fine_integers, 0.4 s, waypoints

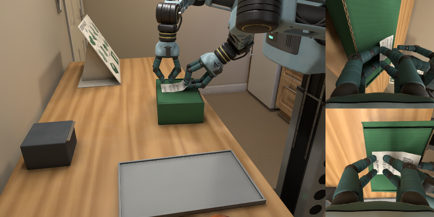R 494 -80 993, 4 0 -100, -99 11 -4, 12, tips 19 -14 131, 19 14 131, -19 14 131, -19 -14 131. L 420 -49 981, 75 -15 -64, 64 -7 76, 0, tips 19 6 130, 19 -5 130, -19 -5 130, -19 6 130. Base. Camera 649 832 1322, -13 -89 -44, -99 16 -2
49408,-8049,99282,-20744,23271,-432,1233,1850,-1416,13117,1857,1437,13095,-1857,1437,13126,-1857,-1401,13076,42043,-4883,98076,17907,15478,6707,0,1886,614,12994,1857,-547,13016,-1857,-523,12994,-1857,612,13011,0,0,0

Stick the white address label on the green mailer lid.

49478,-7416,96455,-20746,23272,-430,1262,1850,-1438,13124,1857,1474,13107,-1857,1474,13138,-1857,-1438,13088,42035,-4901,98059,17916,15473,6706,0,1886,-190,12597,1857,656,12418,-1857,477,12494,-1857,-1042,12059,5,5,3
